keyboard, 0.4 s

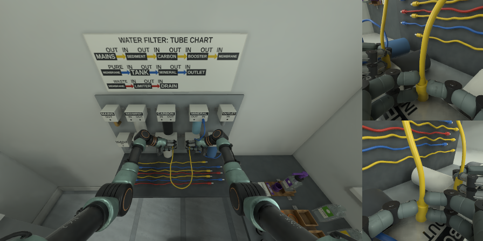R 48 666 495, -73 66 17, -68 -72 -12, 6, tips 0 -13 130, 12 9 130, -12 10 132. L -48 667 496, 73 66 18, -68 73 8, 6, tips 0 12 129, 12 -10 130, -12 -12 131. Base. Head 0 41. Camera 862, 0 65 76, 100 0 0

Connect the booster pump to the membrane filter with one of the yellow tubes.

R> f3 s11 x6 L> f2 s13 x5 B 1 0 0.0
